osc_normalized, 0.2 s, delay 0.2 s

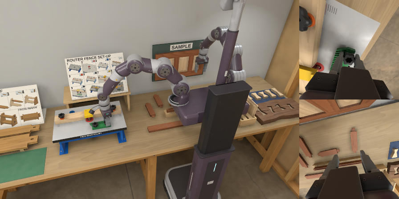R 511 -197 258, 1 0 -100, -2 -100 -1, 68. L 149 637 194, 0 0 -100, -98 -19 0, 35. Base. Camera -942 669 1173, 77 -22 -60, -27 -96 1

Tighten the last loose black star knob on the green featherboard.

[0.000, 0.000, 0.000, 0.000, 0.000, 0.000, -0.44, 0.000, 0.000, 0.000, 0.000, 0.000, 0.000, 0.44, 0.000, 0.000, 0.000]
